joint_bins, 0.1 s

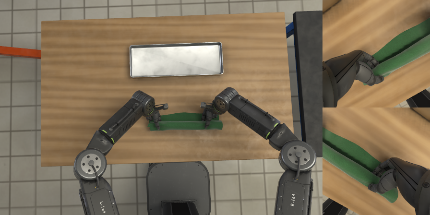R joints 81 25 -111 69 112 -69 47, 478 -97 893, -80 23 -55, 56 0 -83, 24, tips 12 19 105, 20 55 106, 6 55 106, -8 36 47, -18 35 43. L joints 82 26 -114 68 114 -69 44, 478 111 893, -81 -22 -54, -56 1 83, 21, tips 13 -21 105, 21 -55 106, 5 -56 106, -9 -36 47, -18 -35 43. Torso joints 800. Base. Camera 474 90 1939, 8 0 -100, -4 -100 -1

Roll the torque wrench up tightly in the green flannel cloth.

128 128 128 128 128 128 128 29 128 127 129 128 128 128 128 128 128 128 128 128 128 128 128 128 128 128 128 128 128 128 22 128 128 128 128 127 128 128 128 128 128 128 128 128 128 128 128 128 128 128
